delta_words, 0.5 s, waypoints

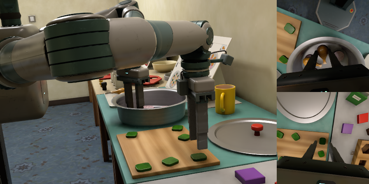R 127 326 778, 0 100 0, 15 0 -99, 52. L -37 356 1136, 0 100 0, -65 0 76, 45. Base. Camera 391, -2 24 97, 100 7 0

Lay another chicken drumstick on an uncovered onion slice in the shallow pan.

R right 0 tipaway 0 L down 1 away 1 tipaway 0 open 20 B499499500
